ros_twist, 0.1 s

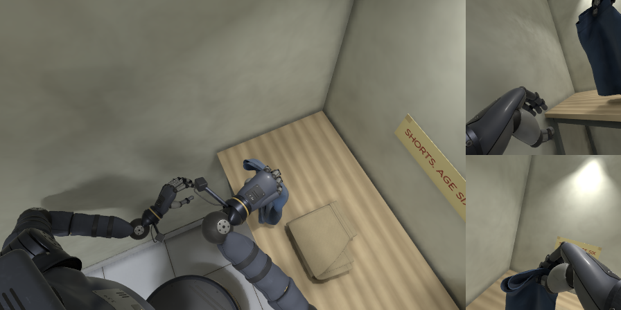R 574 -47 1143, 65 20 -73, 73 -43 53, 0, tips 14 36 125, 21 51 126, 3 49 126, -12 47 122, -28 49 109. L 458 205 850, 76 -30 -57, -64 -24 -73, 36, tips 15 -21 124, 21 -72 126, 4 -72 125, -13 -73 122, -28 -75 109. Base. Camera 287 -238 1916, 32 34 -89, 60 -79 -9

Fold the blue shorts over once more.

right_twist: {linear: {x: 0.035, y: -0.011, z: 0.002}, angular: {x: 0.00, y: 0.04, z: 0.13}}
right_gripper: {position: 0.000}
right_thumb: {thumb_x: 0.000, thumb_y: 0.000, thumb_z: 0.000}
right_index: {index_x: 0.000, index_y: 0.000, index_z: 0.000}
right_middle: {middle_x: 0.000, middle_y: 0.000, middle_z: 0.000}
right_ring: {ring_x: 0.000, ring_y: 0.000, ring_z: 0.000}
right_little: {little_x: 0.000, little_y: 0.000, little_z: 0.000}
left_twist: {linear: {x: 0.000, y: 0.000, z: 0.000}, angular: {x: 0.00, y: 0.00, z: 0.00}}
left_gripper: {position: 0.036}
left_thumb: {thumb_x: 0.000, thumb_y: 0.000, thumb_z: 0.000}
left_index: {index_x: 0.000, index_y: 0.000, index_z: 0.000}
left_middle: {middle_x: 0.000, middle_y: 0.000, middle_z: 0.000}
left_ring: {ring_x: 0.000, ring_y: 0.000, ring_z: 0.000}
left_little: {little_x: 0.000, little_y: 0.000, little_z: 0.000}
cmd_vel: {linear: {x: 0.000, y: 0.000}, angular: {z: 0.00}}
